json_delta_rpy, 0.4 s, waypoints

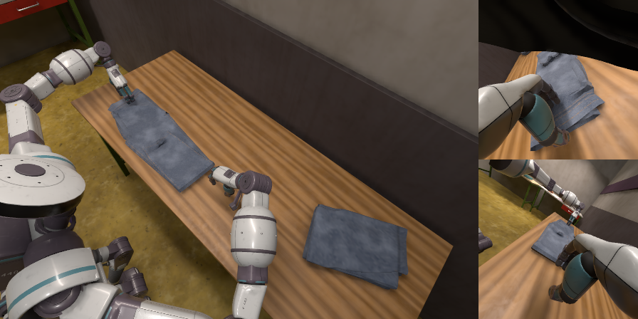R 665 -67 129, -4 18 -98, -23 96 18, 50, tips 21 23 153, 29 93 154, 6 93 154. L 507 753 40, 2 -5 -100, -23 97 -6, 68, tips 22 -14 153, 30 -102 155, 6 -103 155. Base. Camera 425 -530 1102, 32 46 -83, 85 -53 3

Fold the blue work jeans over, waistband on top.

{"right": {"position": {"x": 0.1, "y": 0.2, "z": -0.1}, "thumb": {"thumb_x": -0.2, "thumb_y": -0.5, "thumb_z": -0.2}, "index": {"index_x": 0.0, "index_y": -0.1, "index_z": 0.0}, "middle": {"middle_x": -0.2, "middle_y": 0.5, "middle_z": -0.5}}, "left": {"position": {"x": -0.4, "y": 2.3, "z": -15.4}, "grip": 0.58, "thumb": {"thumb_x": -0.2, "thumb_y": -0.4, "thumb_z": -0.1}, "index": {"index_x": 0.0, "index_y": 0.3, "index_z": 0.0}, "middle": {"middle_x": 0.0, "middle_y": 0.6, "middle_z": -0.1}}}
